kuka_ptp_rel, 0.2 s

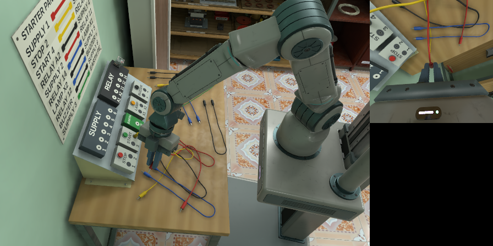R joints -42 29 -28 115 51 37 -93, 512 220 949, 12 32 -94, -94 35 0, 10. Torso joints 536. Base. Camera 366 653 1692, 9 -63 -77, -98 -20 6

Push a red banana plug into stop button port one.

PTP_REL {A1 -7.76, A2 3.45, A3 -9.32, A4 -5.01, A5 -7.30, A6 4.39, A7 20.41}
GRIP(0.0)
